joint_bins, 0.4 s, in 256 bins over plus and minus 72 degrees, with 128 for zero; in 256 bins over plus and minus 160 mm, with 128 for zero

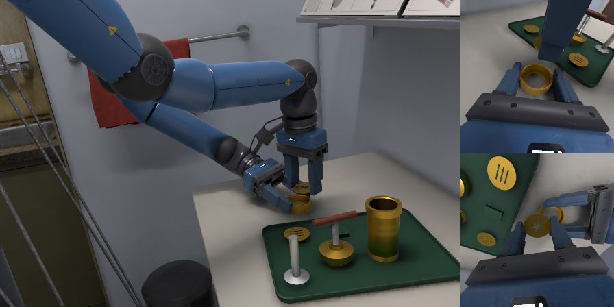R joints -25 30 52 0 -82 -4, 557 2 872, 0 -1 -100, -48 87 -1, 48. L joints 0 16 33 95 -53 54, 548 35 824, 50 -80 -34, -85 -53 -1, 59. Torso joints 806. Base. Camera 290 -717 1245, 15 92 -35, 97 -21 -13

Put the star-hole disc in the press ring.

123 130 128 128 126 129 117 128 129 126 129 128 126 133 128 128 128 128
